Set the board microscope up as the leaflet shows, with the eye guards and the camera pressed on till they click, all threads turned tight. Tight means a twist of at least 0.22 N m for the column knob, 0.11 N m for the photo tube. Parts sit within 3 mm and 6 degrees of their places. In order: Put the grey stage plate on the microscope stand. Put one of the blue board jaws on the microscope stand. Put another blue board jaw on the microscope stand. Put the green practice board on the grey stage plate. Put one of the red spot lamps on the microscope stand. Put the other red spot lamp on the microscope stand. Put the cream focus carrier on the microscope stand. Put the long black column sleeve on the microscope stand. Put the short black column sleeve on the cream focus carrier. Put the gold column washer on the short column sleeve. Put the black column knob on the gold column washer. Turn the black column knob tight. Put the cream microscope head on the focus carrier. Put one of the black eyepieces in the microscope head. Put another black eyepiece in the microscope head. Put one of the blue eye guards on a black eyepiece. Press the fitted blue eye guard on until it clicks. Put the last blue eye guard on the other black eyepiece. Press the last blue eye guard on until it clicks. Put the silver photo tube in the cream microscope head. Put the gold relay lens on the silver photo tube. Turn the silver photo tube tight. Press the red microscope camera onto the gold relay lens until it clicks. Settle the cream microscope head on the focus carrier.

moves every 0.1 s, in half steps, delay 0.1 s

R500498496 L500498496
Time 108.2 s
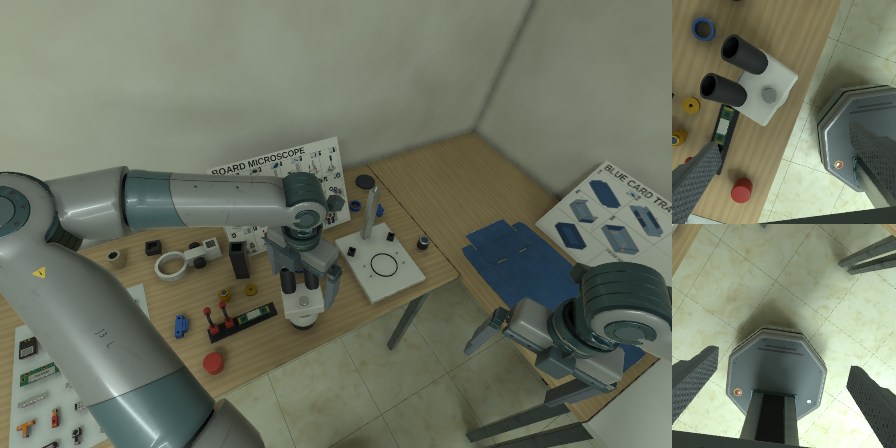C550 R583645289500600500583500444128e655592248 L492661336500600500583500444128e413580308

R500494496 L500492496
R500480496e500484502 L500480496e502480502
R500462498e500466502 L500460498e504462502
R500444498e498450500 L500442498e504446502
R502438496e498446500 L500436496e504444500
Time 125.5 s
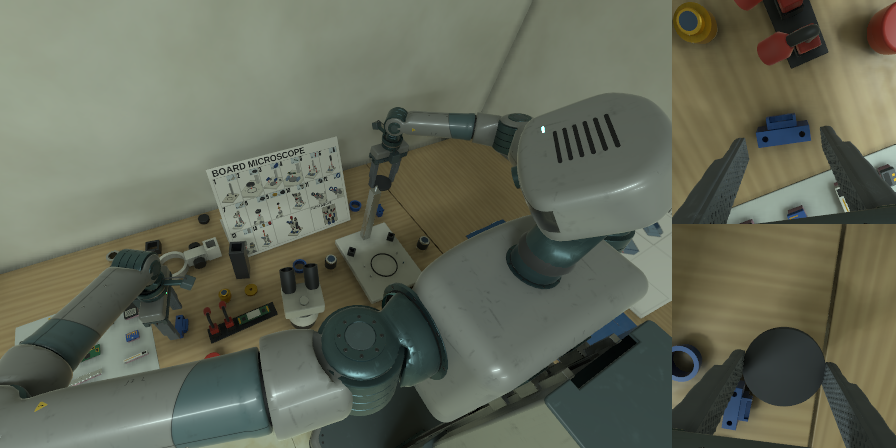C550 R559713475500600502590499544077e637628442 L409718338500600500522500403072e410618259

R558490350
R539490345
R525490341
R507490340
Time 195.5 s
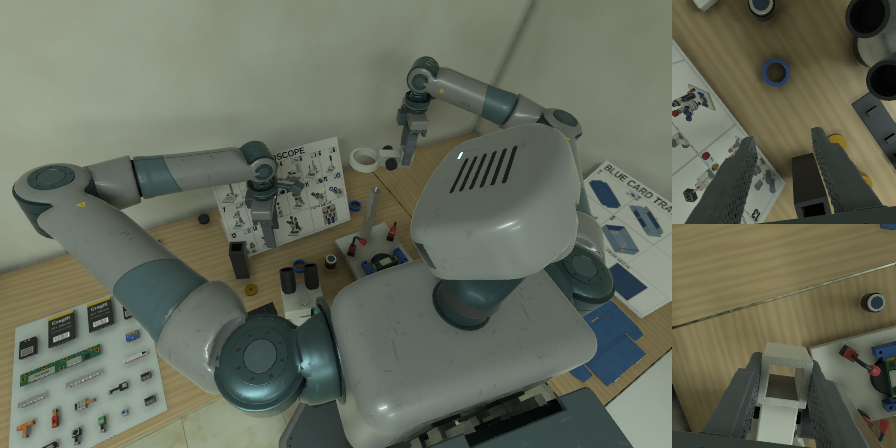C550 R565664454506600500506500400041e636608414 L465686388505600501502501400055e394606338

L391500471498486508500e460500423
L427510480e479502455
L460518489e489506478
L484518494e494508490
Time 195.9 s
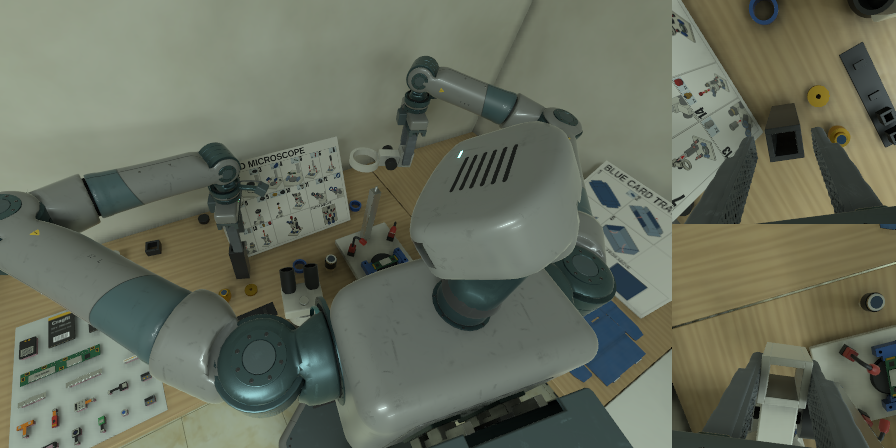C550 R565664453506600500506500400041e636608414 L445686383501600500512500401055e386605323

hold
hold
hold
hold
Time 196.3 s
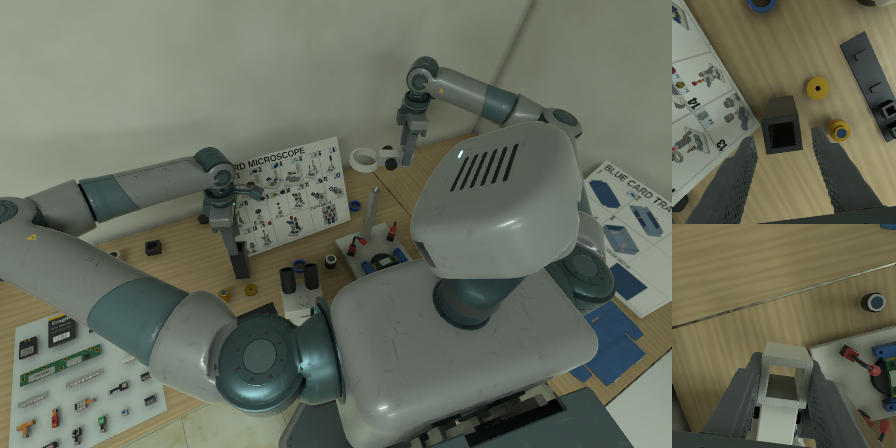C550 R565664454506600500506500400041e636608414 L443688383500600500512500401055e385606321

hold
hold
hold
L504498500
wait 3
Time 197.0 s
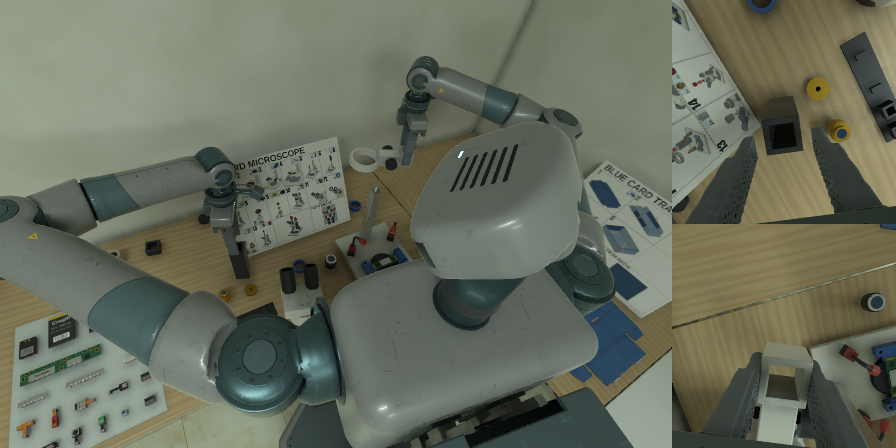C550 R565664454506600500506500400041e636608414 L443688383500600500512500401055e385606322

hold
L502510498
L502524500502502500500
L500540500
L500544500
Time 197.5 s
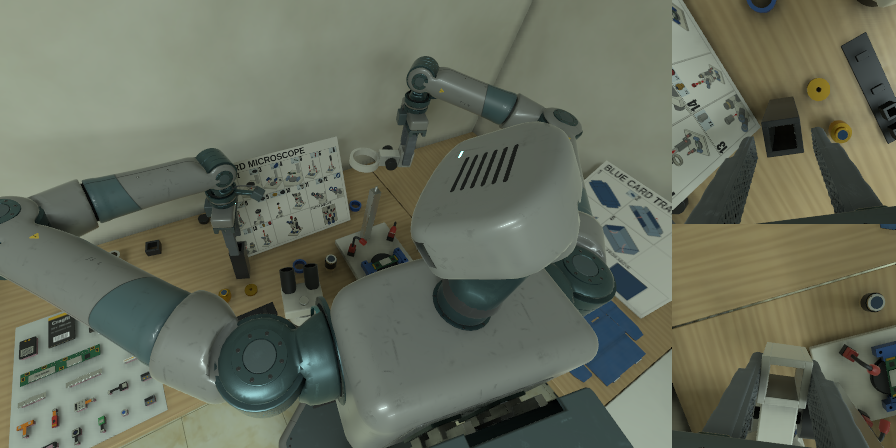C550 R565664453506600500506500400041e636608414 L444690383500600500512500401055e385607322

L500538498
L502528498
L500516498
hold
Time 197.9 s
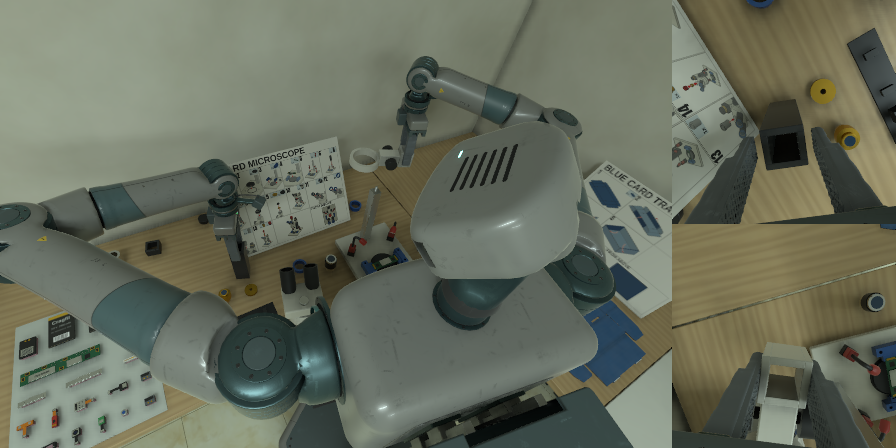C550 R565664454506600500506500400041e636608414 L443697383500600500511500401055e386611323

hold
hold
L502498496500500500460
L502498496500500500460
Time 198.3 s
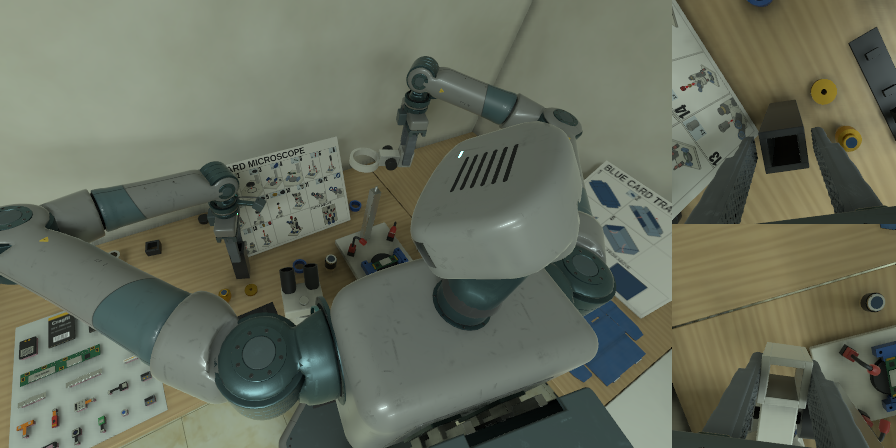C550 R565664453506600500506500400041e636608414 L443698383500600501511501401055e386612323

L502498498500500500460
hold
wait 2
R500482500 L502482498
R496470506500500504500 L508464500
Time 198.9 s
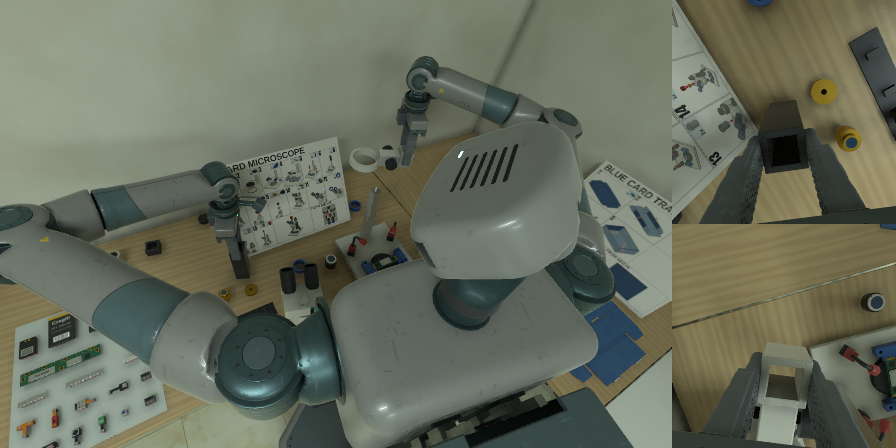C550 R565664454506600500506500400041e636608414 L443698383500600501511501401041e386612323

R493454520 L524444507500498500500
R487446534500500506500 L548432515500496500500e521466543
R484444553500500508500 L577416528500494500500e538454571
R480450565500500508500 L599406535500490500500e551446587
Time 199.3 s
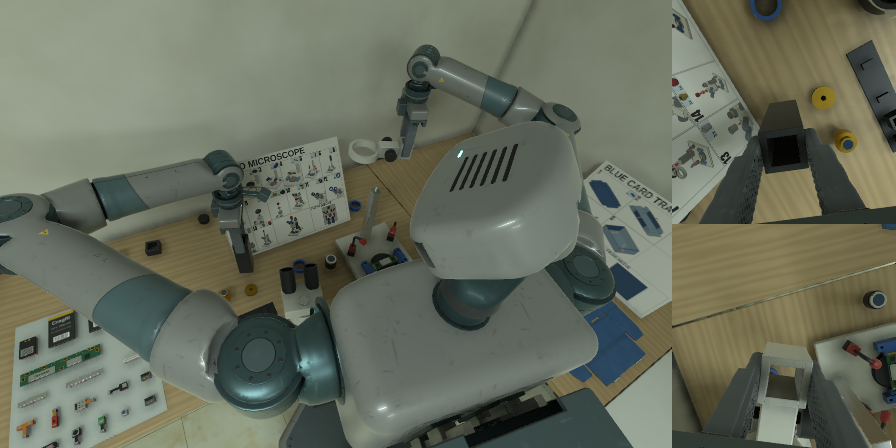C550 R563657458504600500506499400041e634605415 L448689385500600500513500401041e387608325

R480464565500500508500 L615402541500488500500e563446598
R482476559 L621402544502486500500e573444600
R485484546 L623404544502486500500e583442600
R489490532 L623404542502486500500e591440595
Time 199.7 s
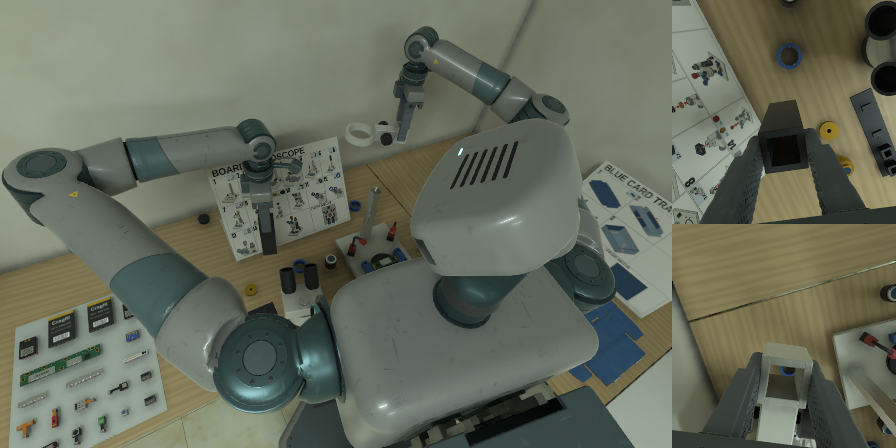C550 R560652469501600499506499400041e626602417 L467674392500600500520500402041e397599341

R495492518 L625404542500486500500e595440589
L625404544500486498500e601440583
L625406544500486498500e606442577
L623404544502486500500e610442569
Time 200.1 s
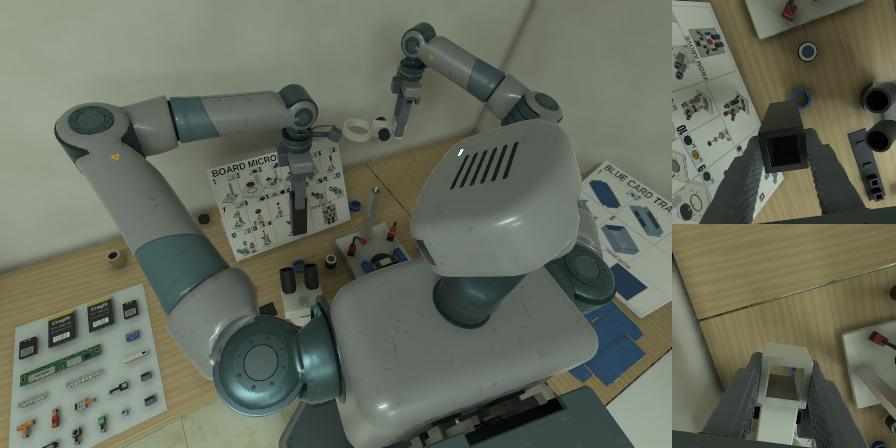C550 R559652473501600500506500400041e622601418 L491656401500600499529499404041e417585359

L623406542502486500500e616442563
L623404542502486500500e618444554
L623406542502486500500e624446548
L623408544502486500500e627450542
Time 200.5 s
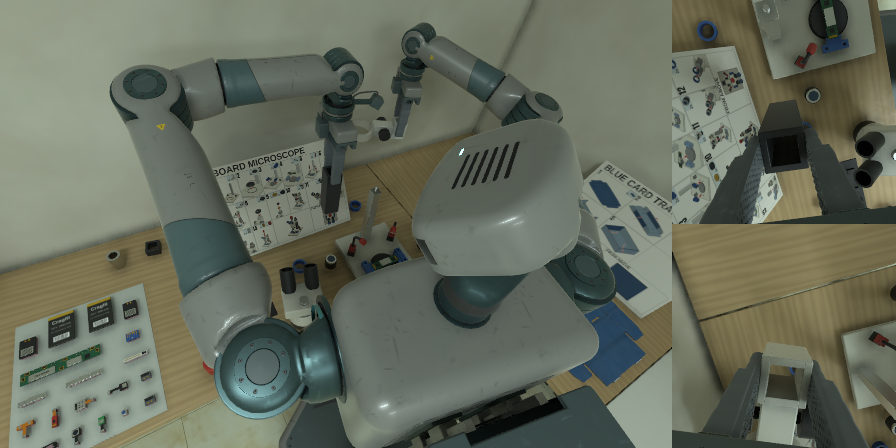C550 R559652473501600500506500400041e622601418 L509642408500600500536500407041e432577367

L623416544502486500500e631456536
L619426542502488498500e631466532
L605448535502490498500e613480525
L583474528e591494521
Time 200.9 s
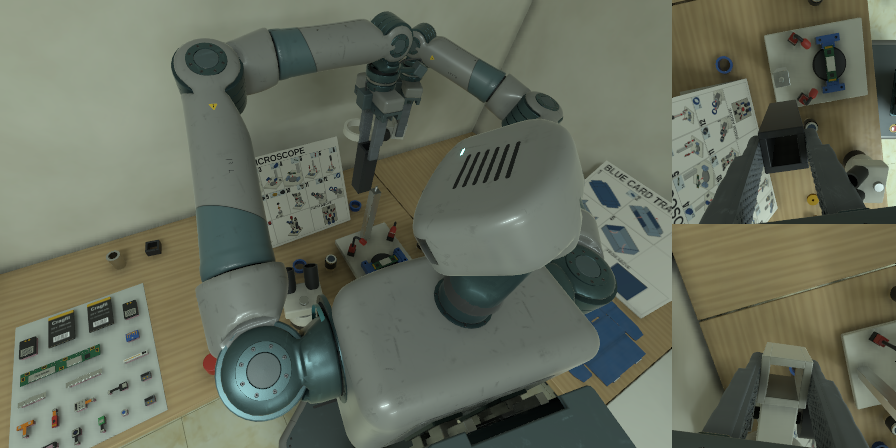C550 R559652473501600500506500400041e622601418 L531629416500600499543500410041e454569374

R496492496 L553508516e559510518
L528532509
L510544502
L502542498
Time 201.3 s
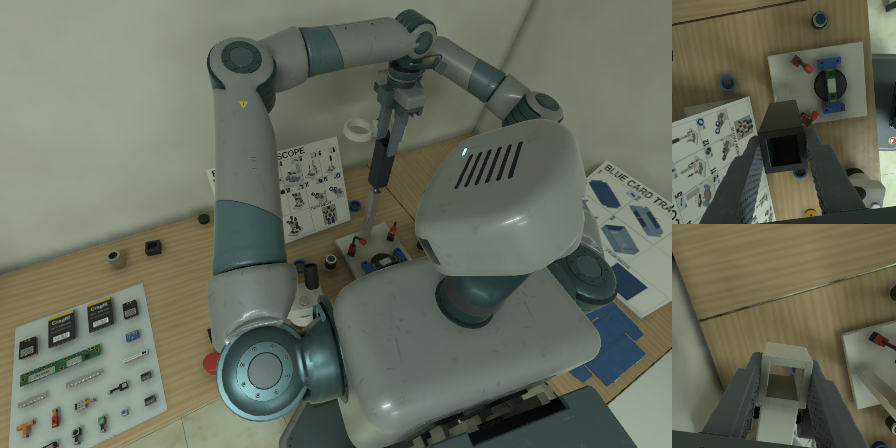C550 R559652473501600500506500400041e622601418 L540631420500600500545500411041e466569376

L500526496
hold
hold
hold
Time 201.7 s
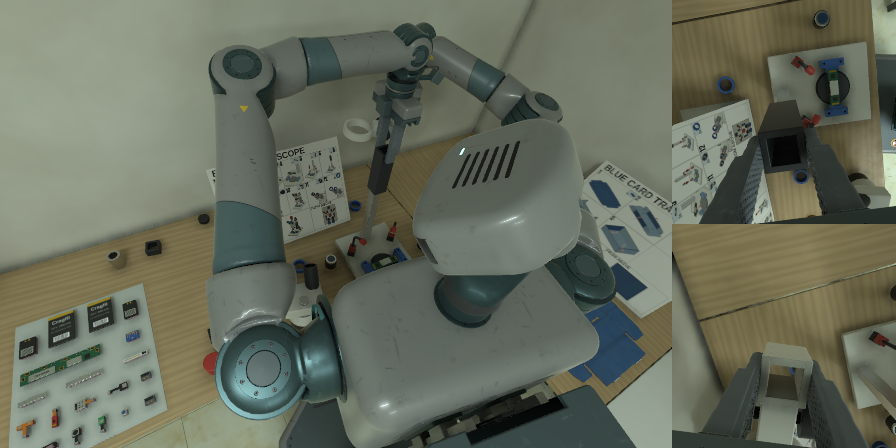C550 R559652473501600500506500400041e622601418 L540636420500600500545500410041e466572378

hold
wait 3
R496494496 L496496494
hold
L494494494
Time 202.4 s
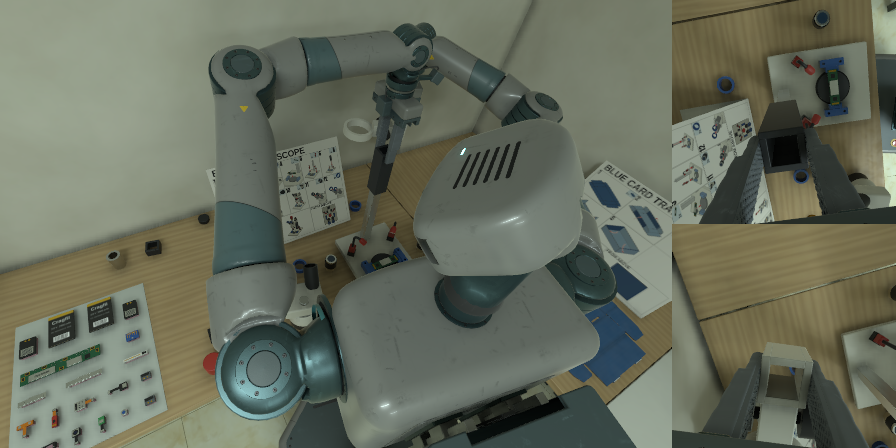C550 R559652473501600500506500400041e622601418 L540636420500600500545500410041e466572378

hold
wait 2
L500496496
L500498496
L502502494
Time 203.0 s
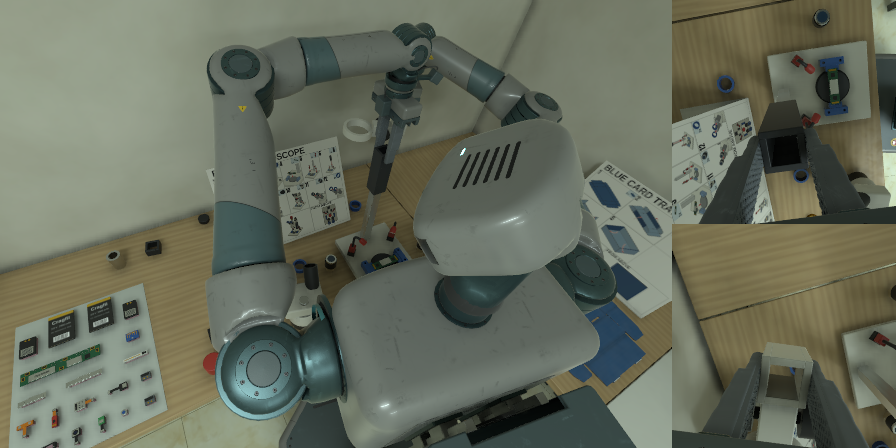C550 R559652473501600500506500400041e621601418 L540635420500600500545500410041e465572378

hold
hold
L498500496
L498502496
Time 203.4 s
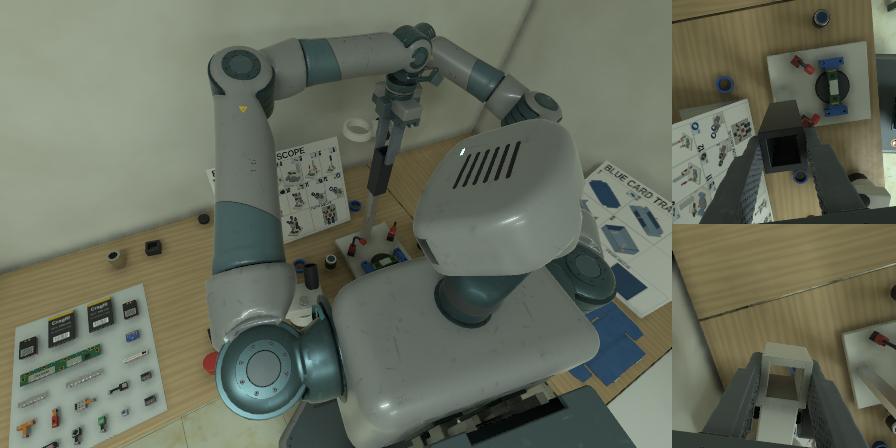C550 R559652473501600500506500400041e621601418 L540636420500600500545500410041e465572378

L498506496
L498506496
L498508496
L498508496
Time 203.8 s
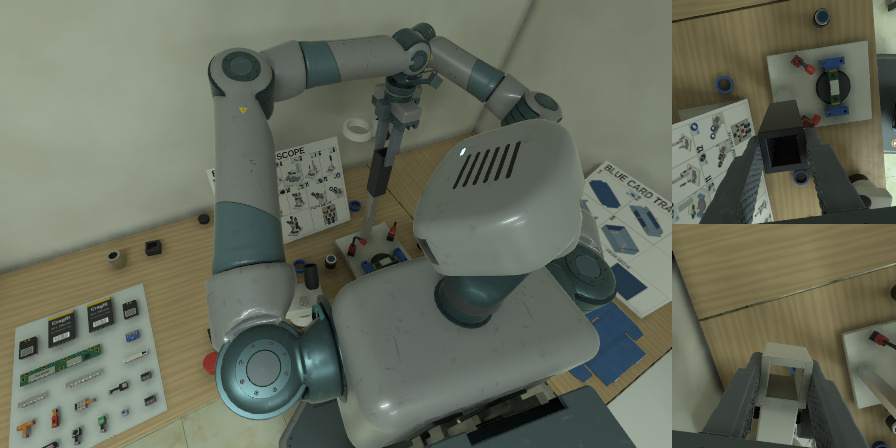C550 R559652473501600500506500400041e621601418 L540638420500600501545500410041e465573378

L500508496
L500506496
hold
hold
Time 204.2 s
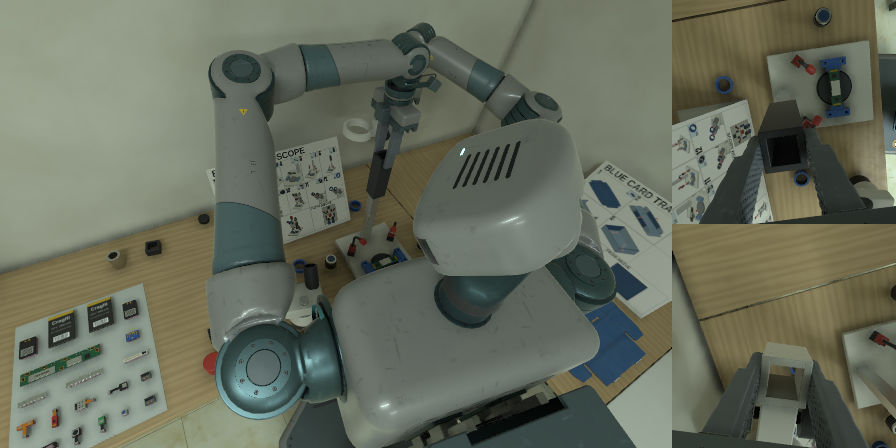C550 R559652473501600500506500400041e621601418 L540640420500600500545500410041e465574378

hold
L498512494
L498528494
L498552496e498530510
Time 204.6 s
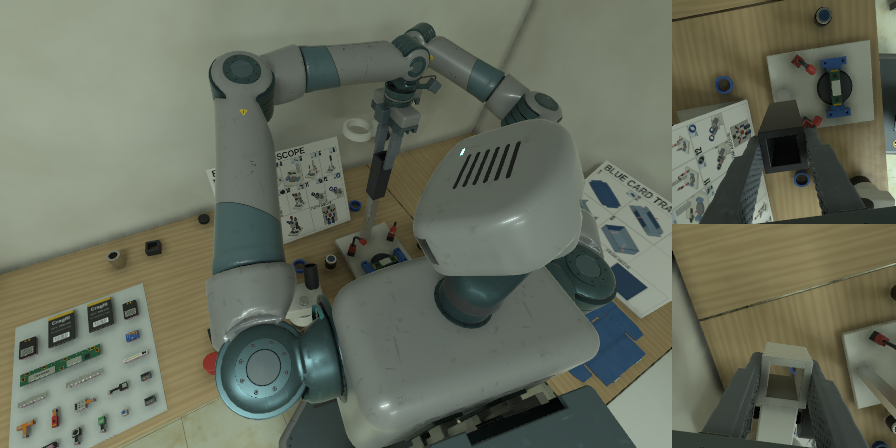C550 R559652473501600500506500400041e621601418 L540641420500600501544501410041e465575379

L498570496e500540514
L498586496e498550516
L498594496e496558516
L498598496e498560516
